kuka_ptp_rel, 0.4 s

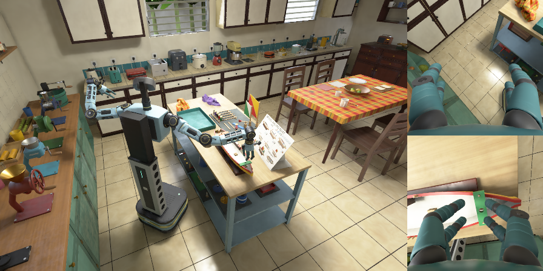R joints -35 68 75 53 -126 104 -98, 162 -776 161, 4 -2 -100, -80 -59 -2, 33, tips 19 -25 131, 19 24 131, -19 24 131, -19 -25 131. L joints 100 132 -57 104 -75 93 -111, 231 613 396, 62 11 -78, 8 -99 -7, 112, tips 19 66 131, 19 -66 131, -19 -66 131, -19 66 131. Torso joints 703. Base. Camera -1058 -1026 1202, 73 37 -57, 43 -90 -2

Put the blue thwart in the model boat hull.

R: PTP_REL {A1 3.88, A2 -2.40, A3 -1.79, A4 4.92, A5 0.31, A6 -2.48, A7 18.21}
R: GRIP(33.3)
